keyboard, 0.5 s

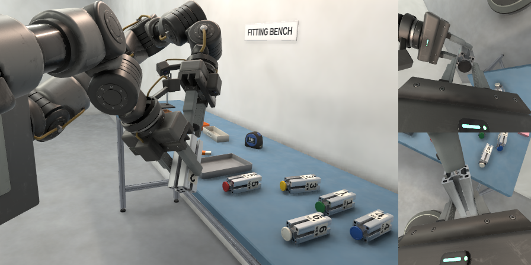R -21 225 583, 49 79 37, 82 -28 -49, 40. L -11 157 639, -12 77 -63, 33 63 70, 37. Camera 419, 1 26 97, 100 -2 0

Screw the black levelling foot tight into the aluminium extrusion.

R> x10 L> r1 k3 e18 l15 x11
